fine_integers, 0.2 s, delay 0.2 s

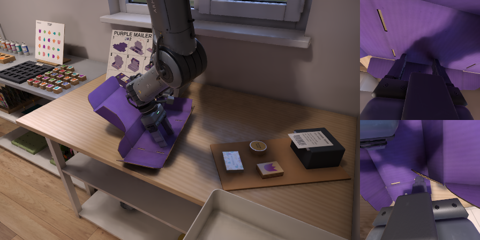R 85 -172 47, 11 7 -99, 96 -28 8, 0. L 48 -17 19, -43 12 -90, -27 -96 0, 70. Base. Camera -44 768 619, 4 -83 -55, -100 -3 -3
8467,-17169,4694,24946,18866,2057,0,4771,-1707,1947,-29695,4146,6957,6955,0,0,0

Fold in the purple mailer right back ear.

11678,-14759,3027,24900,18729,2251,29,4687,-1513,1031,-29736,4017,6895,6975,4,6,-2
